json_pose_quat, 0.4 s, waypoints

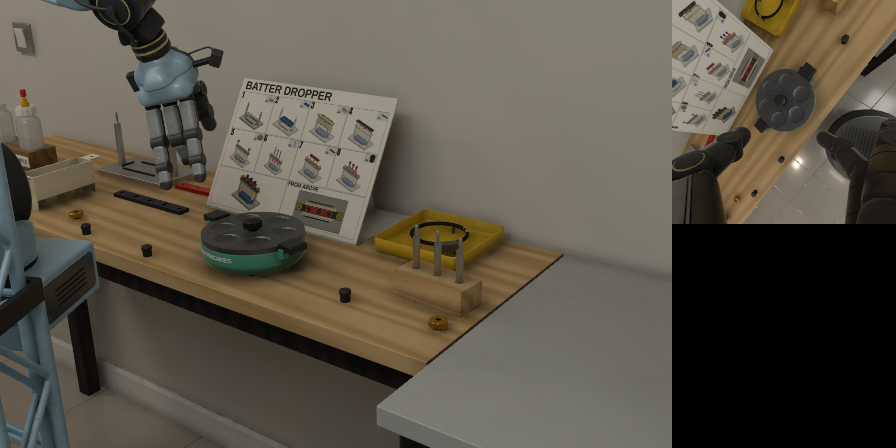R 415 -207 259, 36 -21 -91, -93 -12 -35, 89, tips 0 -57 176, 30 123 159, 0 55 178, -30 122 160. Camera -886 -757 636, 91 22 -36, 22 -97 -3
{"arm": {"position": [0.415, -0.207, 0.259], "rotation": [0.046, -0.717, 0.663, -0.211], "gripper": 0.089, "thumb": [0.000, -0.057, 0.176], "index": [0.030, 0.123, 0.159], "middle": [0.000, 0.055, 0.178], "ring": [-0.030, 0.122, 0.160]}}

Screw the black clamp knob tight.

{"done": true}
